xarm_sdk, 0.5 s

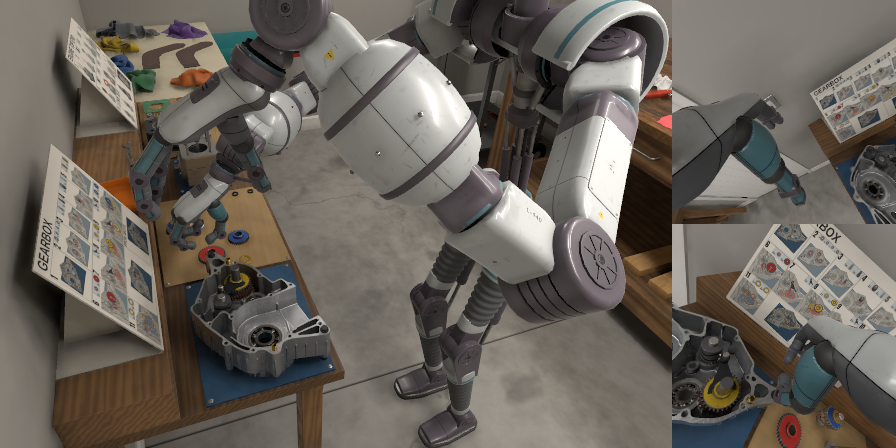R 737 -53 145, 4 -1 -100, 99 17 4, 9, tips 24 38 133, 26 79 135, 9 54 93. L 730 302 521, 0 0 -100, -100 0 0, 119, tips 22 14 152, 30 -130 154, 6 -130 154. Base. Camera 773 871 895, -29 -74 -61, -94 35 3
right.set_servo_cartesian([736.8, -53.2, 144.7, 177.8, 0.7, 99.5])
right.set_gripper_position(63)
right.move_thumb(24.2, 37.6, 132.9)
right.move_index(26.4, 79.4, 135.3)
right.move_middle(8.7, 54.3, 92.8)
left.set_servo_cartesian([729.5, 302.2, 521.0, 179.8, -0.1, -90.0])
left.set_gripper_position(850)
left.move_thumb(21.5, 13.6, 151.9)
left.move_index(29.9, -129.6, 153.6)
left.move_middle(5.8, -130.1, 154.5)
base.move(0.0, 0.0, 0.0)

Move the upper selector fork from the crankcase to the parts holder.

right.set_servo_cartesian([716.9, 43.2, 124.3, 178.5, 0.1, 104.1])
right.set_gripper_position(64)
right.move_thumb(24.1, 37.5, 132.9)
right.move_index(26.1, 79.1, 135.9)
right.move_middle(8.7, 54.3, 93.4)
left.set_servo_cartesian([729.5, 302.2, 520.7, 179.8, -0.2, -90.0])
base.move(0.1, -0.1, 0.0)
